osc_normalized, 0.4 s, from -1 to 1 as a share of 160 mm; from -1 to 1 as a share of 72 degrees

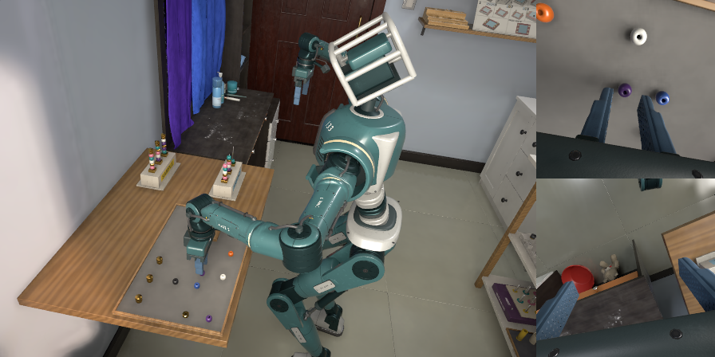R 302 -291 300, 0 0 -100, 0 100 0, 110. L 346 450 47, -1 0 -100, -19 98 0, 28. Base. Camera -13 1121 883, 23 -79 -57, -94 -34 10

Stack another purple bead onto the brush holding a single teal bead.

[0.000, 0.000, 0.000, 0.000, 0.000, 0.000, -1.00, 0.001, -0.008, -0.132, 0.000, 0.000, 0.000, 0.48, 0.000, 0.000, 0.000]
